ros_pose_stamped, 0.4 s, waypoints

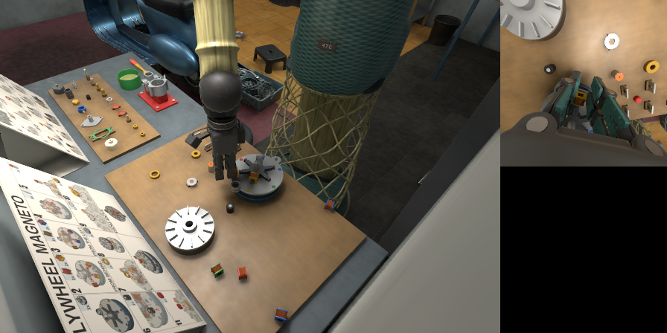R 694 -76 91, 1 0 -100, -76 -65 0, 21. Base. Camera 1115 207 655, -60 -30 -74, -48 88 3
pose: {position: {x: 0.6942, y: -0.0761, z: 0.0913}, orientation: {x: -0.909, y: 0.417, z: -0.003, w: 0.001}}
gripper: {position: 0.0211}
base: {forward: 0.0000, left: 0.0000, turn_left: 0.000}

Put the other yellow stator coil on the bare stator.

pose: {position: {x: 0.6877, y: -0.0683, z: 0.0873}, orientation: {x: -0.909, y: 0.418, z: -0.004, w: 0.001}}
gripper: {position: 0.0002}
base: {forward: -0.0002, left: 0.0000, turn_left: 0.001}
